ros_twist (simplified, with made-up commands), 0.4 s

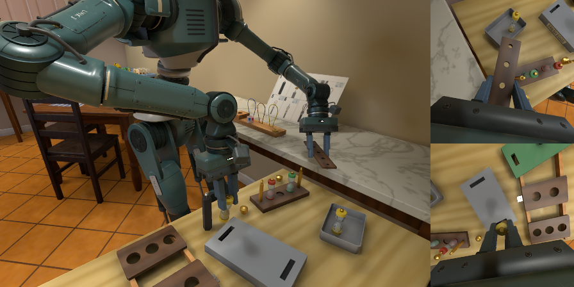R 360 -299 155, 15 -6 -99, -41 -91 -1, 22. L 494 93 131, 21 -41 -89, -89 -46 0, 40. Base. Camera 550 -672 483, -46 79 -41, 86 51 -1

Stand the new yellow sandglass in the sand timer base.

right_twist: {linear: {x: 0.057, y: 0.242, z: 0.021}, angular: {x: 0.04, y: -0.13, z: 0.92}}
right_gripper: {position: 0.016}
left_twist: {linear: {x: 0.000, y: 0.000, z: 0.000}, angular: {x: 0.00, y: 0.00, z: 0.00}}
left_gripper: {position: 0.030}
cmd_vel: {linear: {x: 0.000, y: 0.000}, angular: {z: 0.000}}
